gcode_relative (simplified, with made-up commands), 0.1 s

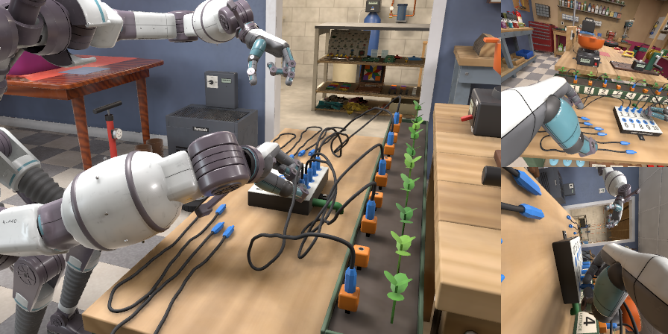R 886 -72 48, 65 48 -59, -38 88 29, 0, tips 18 44 133, 27 69 137, 9 56 79. L 690 286 193, 18 -62 -76, -96 -28 0, 50, tips 21 -9 153, 21 -106 154, 8 -54 93. Base. Camera 1085 -856 409, -35 86 -37, 93 37 0

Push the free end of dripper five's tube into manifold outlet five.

T1 G91 G1 X0.0 Y0.1 Z-1.1
T2 G91 G1 X0.0 Y0.0 Z0.0 A0.0 B0.0 C0.0 S49.8
